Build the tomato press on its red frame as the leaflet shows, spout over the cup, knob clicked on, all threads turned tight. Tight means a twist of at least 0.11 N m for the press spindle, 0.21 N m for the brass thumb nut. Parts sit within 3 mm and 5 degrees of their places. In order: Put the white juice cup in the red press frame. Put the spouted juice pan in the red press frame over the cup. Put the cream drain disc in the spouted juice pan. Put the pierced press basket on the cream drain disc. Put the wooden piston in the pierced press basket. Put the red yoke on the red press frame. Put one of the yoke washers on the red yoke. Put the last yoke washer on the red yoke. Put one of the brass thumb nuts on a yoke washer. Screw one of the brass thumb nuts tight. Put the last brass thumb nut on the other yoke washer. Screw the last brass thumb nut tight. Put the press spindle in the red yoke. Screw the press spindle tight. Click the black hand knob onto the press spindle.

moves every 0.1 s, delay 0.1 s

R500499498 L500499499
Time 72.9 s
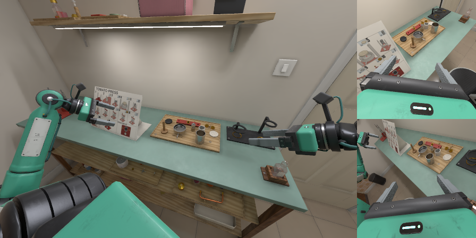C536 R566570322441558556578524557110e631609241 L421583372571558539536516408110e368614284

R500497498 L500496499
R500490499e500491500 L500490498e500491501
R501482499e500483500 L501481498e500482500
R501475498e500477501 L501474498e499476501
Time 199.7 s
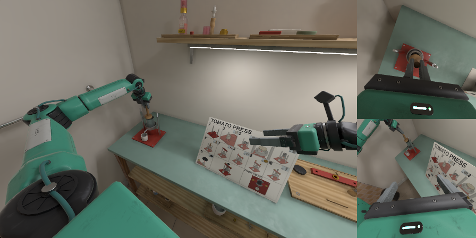C536 R566569322441558556578524557110e631609240 L446604428509593536597501476014e381564337

L502500503
L502500503
L502500502
L502501501
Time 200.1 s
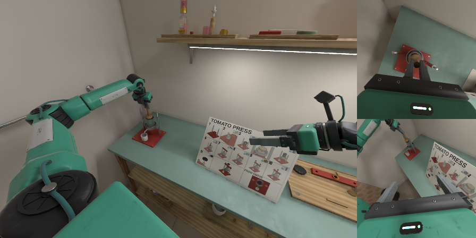C536 R566569322441558556578525557110e631609240 L447605430509593536597501476014e382565339

L501502501
L500502500
L500503499
L501503498
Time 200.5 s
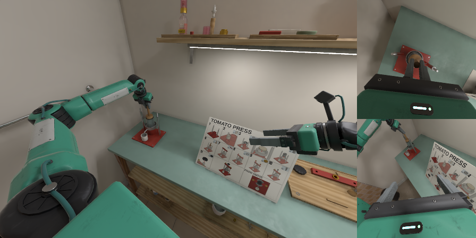C536 R566569322441558556578525557110e631609240 L447606430509593536597501476014e383565339

L501503498
hold
hold
hold
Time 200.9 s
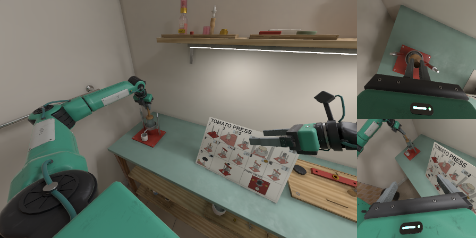C536 R566569322441558556578524557110e631609240 L447608430509593536597501476014e383565339

hold
hold
hold
L499498499
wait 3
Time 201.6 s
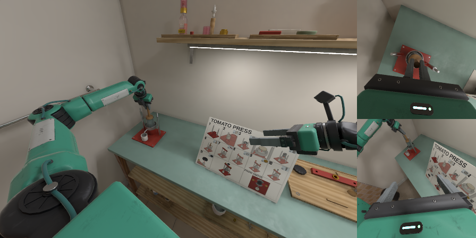C536 R566569322441558556578524557110e631609240 L447608430509593536597501476014e383565339

L501504498
L501510498
L500516499
L500519499
L500520498
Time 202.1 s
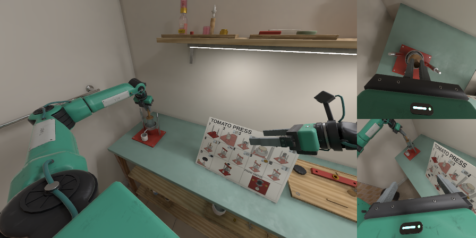C536 R566569322441558556578524557110e631609240 L447613430508593536597501476014e382566339

L500519498
L500518499
L500516499
L500511498
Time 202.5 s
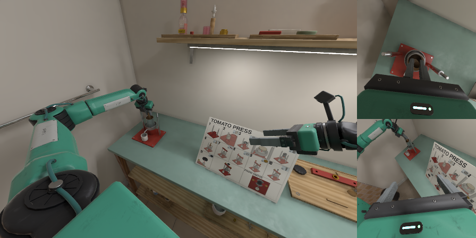C536 R566569322441558556578524557110e631609240 L447622430509593536597500476014e382568338

L500506498
L500503498
L501501499500499500510
hold
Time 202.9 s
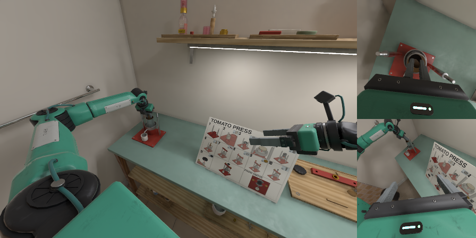C536 R566569322441558556578524557110e631609240 L447625430509593536597501476014e382568338

L500498499500500500500
hold
hold
L501499498
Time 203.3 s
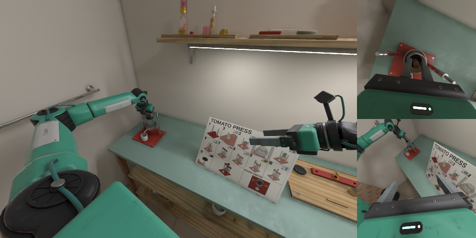C536 R566569322441558556578524557110e631609240 L447625430508593536597500476024e382568338

hold
hold
hold
L500493499
L500487499
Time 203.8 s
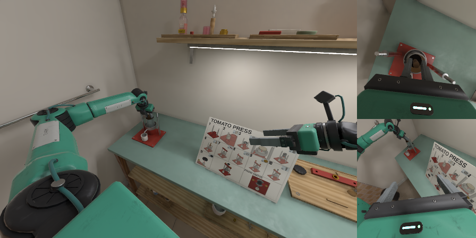C536 R566569322441558556578525557110e631609240 L447625430508593536597500476024e382568339

L500480499
L500475498
L500471497500499500500
L500468495500497499500
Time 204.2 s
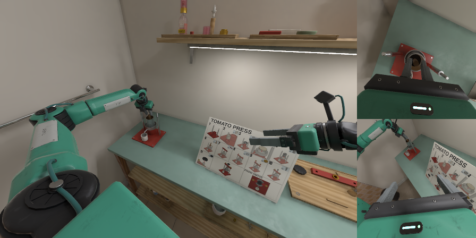C536 R566569322441558556578525557110e631609240 L447617430508593536597500476024e382567338

L502463492500492498500
L506457489501487498500
L512457485502484498500
L518461482503484497500
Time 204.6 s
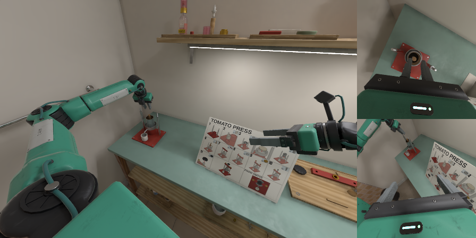C536 R566569322441558556578524557110e631609240 L449601427506592538599498490024e383565339

L524470480502485496500
L527479481502487496500
L524489484501490496500e510498509
L518495488500493496500e507498506
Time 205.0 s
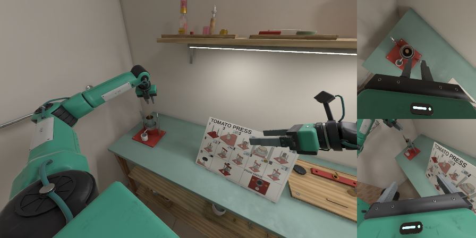C536 R566569322441558556578525557110e630609241 L459590420503591542599492510024e386564342

L510498493500496497500
L505499496500498499500
hold
hold
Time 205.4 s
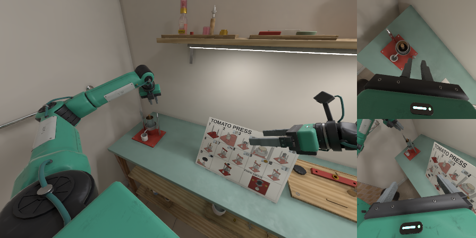C536 R566569322441558556578524557110e631609240 L463590418503591542598489516024e387564343

hold
B500499500
B501495500
B503489500
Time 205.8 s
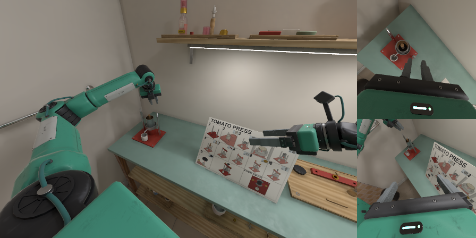C536 R566569322441558556578524557110e631609240 L463590418503591542598489516024e387564342

B505483500
B506478500
L502498498 B508472500
B509467501
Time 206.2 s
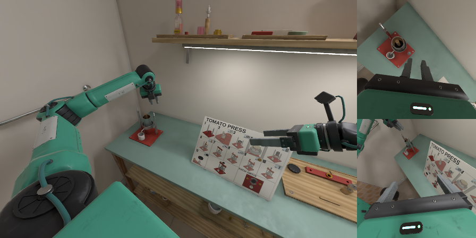C536 R567570322441558556578525557110e631609240 L463590417503591542598489516024e387564343

B510461501
B512456500
B513452500
B514448500
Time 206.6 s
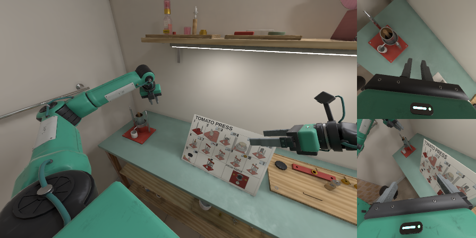C536 R567569322441558556578524557110e631609240 L463590417503591542598489516024e387564343

B515444501
B517440501
B517437500
B518434500
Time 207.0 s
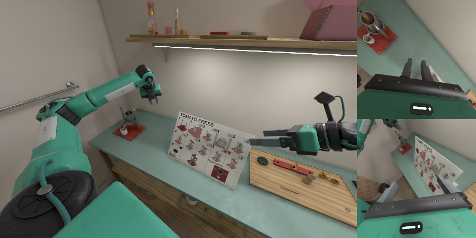C536 R566570322441558556578524557110e631609240 L463590417503591542598489516024e387564343

B518431501
B519429501
B520428500
B520427500
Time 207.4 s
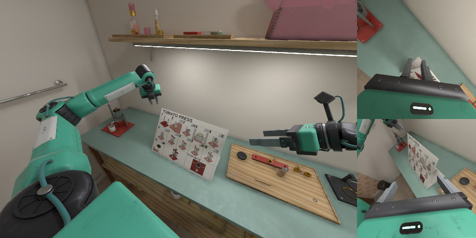C536 R566569322441558556578524557110e631609240 L463590418503591542598489516024e387564343

B520427501
B520426501
B520427500
B519428500
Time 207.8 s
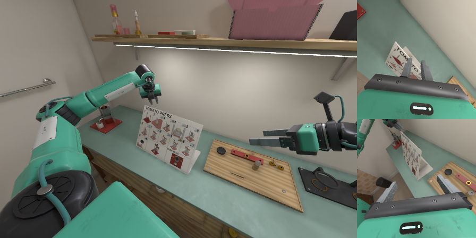C536 R566569322441558556578524557110e630609240 L463590418503591542598489516024e387564343

B519429501
B519430501
B518433500
B517436500
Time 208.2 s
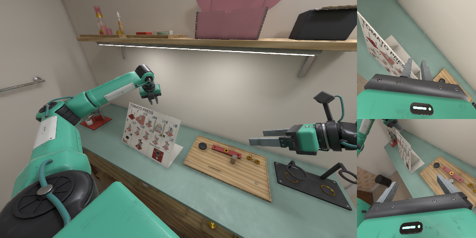C536 R566570322441558556578525557110e630609241 L462590418503591542598489516024e386564343

B517439501
B516442501
B515446500
B513450500
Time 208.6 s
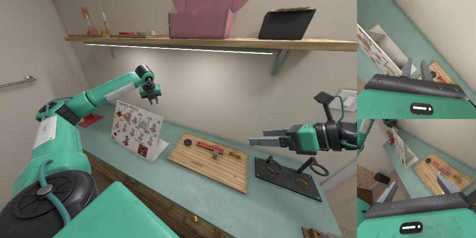C536 R566570322441558556578525557110e630609241 L462590418503591542598489516024e386564343

B512455500
B511459500
B510464500
B508470501
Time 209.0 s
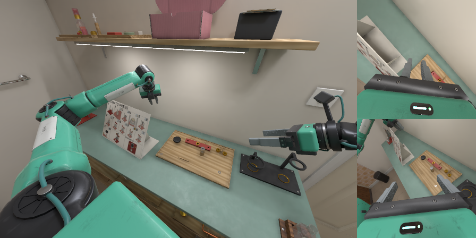C536 R566569322441558556578525557110e630609241 L462590418503591542598489516024e386564343

B507476500
B505481500
B503487500
B502493500
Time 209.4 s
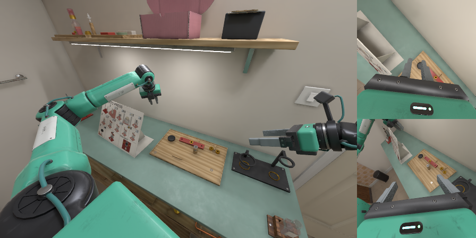C536 R566570322441558556578525557110e630609241 L462590418503591542598490516024e386564343

hold
hold
hold
hold
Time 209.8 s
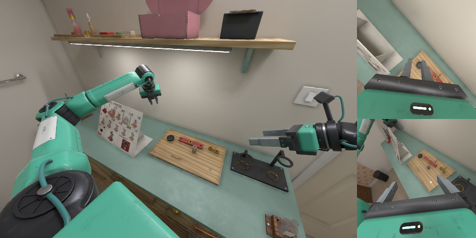C536 R566569322441558556578524557110e631609240 L463590418503591542598489516024e387564342

hold
L507499495500498499500
L513501492500495497500
L525505486499492494500
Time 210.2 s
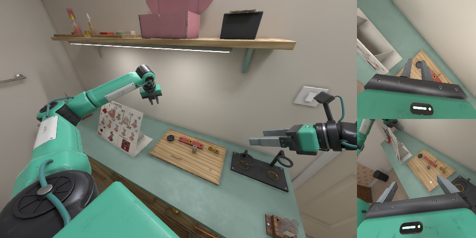C536 R566569322441558556578524557110e631609240 L465590416504591542597487519024e388564343

L535509482498489491504
L542515479498486490500
L544520479498485489505
L543525480497485489500
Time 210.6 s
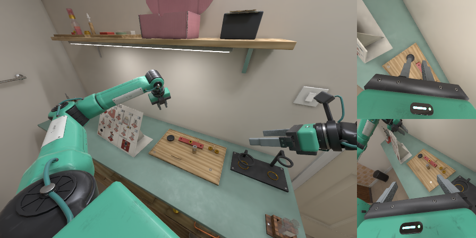C536 R566570322441558556578525557110e630609240 L481597409509591540589475537033e394568348

L541527482496485490505
L540529483494485491500
L538531483493484491500e527515513
L535533484493484492500e525514511
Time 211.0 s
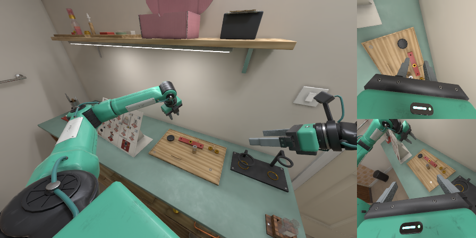C536 R566570322441558556578525557110e630609240 L498609402513593536574468559038e404574353

L532534484492484494500
L531535485492484495500
L529538486492484495503
L527540488493484496500
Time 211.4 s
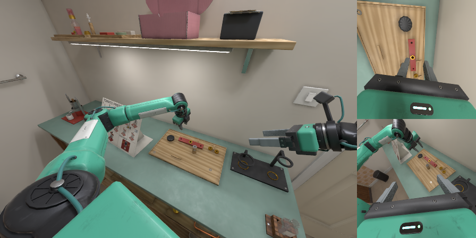C536 R566570322441558556578524557110e630609240 L511625396513595528555470578041e414582357

L523540489494486497500
L516534492497491498500
L509526495
L505515497
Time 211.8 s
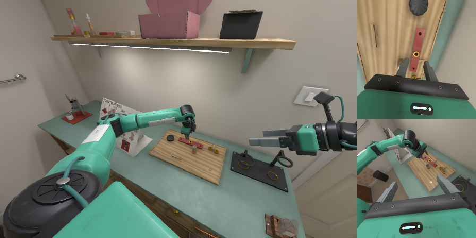C536 R566570322441558556578525557110e630609240 L518640393512596524543473586041e421590357

L502508498
hold
L500500499500500500500
hold
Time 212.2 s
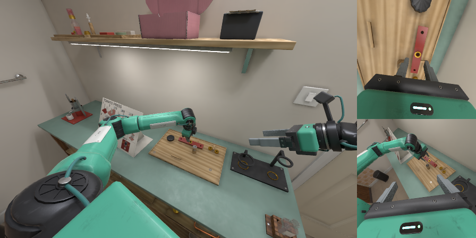C536 R566570322441558556578525557110e630609240 L519643393512596524543473586041e422591357

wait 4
L501504501
L502511503
L504519505
L505524507e509508500
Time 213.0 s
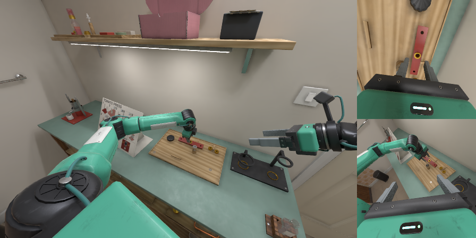C536 R566570322441558556578524557110e630609240 L520647394512596524543473586041e423593357

L505526507e510508500
L504523507
L503518505
L502513503
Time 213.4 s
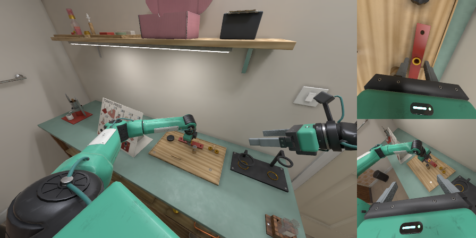C536 R566570322441558556578525557110e630609240 L522658397512596524543474586041e426596357

L501507501
hold
L500499499
L500499499500501500480
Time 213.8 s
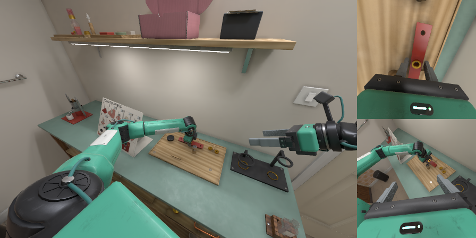C536 R566570322441558556578524557110e630609240 L522660398512596524543473586041e427597356

hold
L500499499500500500500
hold
L500498499
L500493499
L500486499
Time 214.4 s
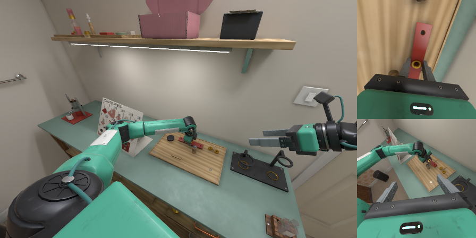C536 R566570322441558556578525557110e630609240 L522660398512596523543474586032e427597356

L500477499
L500472500
L500470507
L499470517
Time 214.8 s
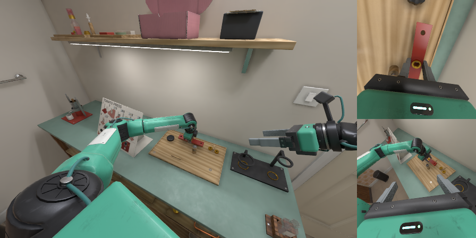C536 R566570322441558556578524557110e630609240 L522651398512596524543474586032e426593358

L496468527501500499500
L493465535503500499500
L487464536505500499500
L482462534507499499500
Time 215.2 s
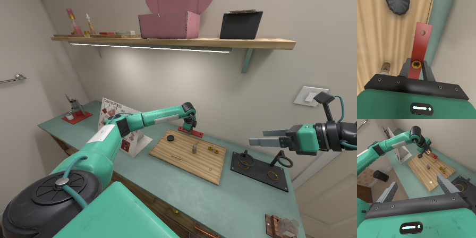C536 R566570322441558556578525557110e630609240 L520638411513596526543471586032e427587359

L476461530508499499500e487482501
L473461527509499499500e482482499
L469461523509500499500
L467462518508499500500
